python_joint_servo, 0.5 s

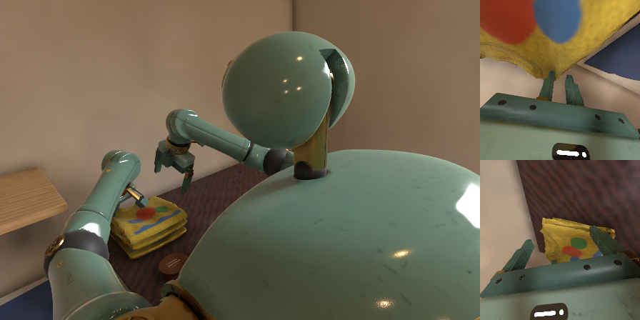R joints 87 16 -51 75 92 -121 -17, 666 -114 143, 43 9 -90, -88 -19 -44, 110. L joints 87 0 -59 50 62 -104 90, 727 73 77, 54 16 -83, -29 96 0, 22. Torso joints 273. Base. Camera -72 265 487, 69 -64 -35, -70 -72 -6
right.servo_j([1.518, 0.280, -0.888, 1.312, 1.606, -2.113, -0.301])
right.gripper.move(0.110)
left.servo_j([1.515, -0.007, -1.022, 0.879, 1.087, -1.811, 1.571])
left.gripper.move(0.022)
torso.move(0.273)
base.move(0.000, 0.000, 0.000)

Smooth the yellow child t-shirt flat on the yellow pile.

right.servo_j([1.518, 0.280, -0.888, 1.313, 1.607, -2.114, -0.300])
left.servo_j([1.530, -0.014, -1.006, 0.873, 1.080, -1.891, 1.686])
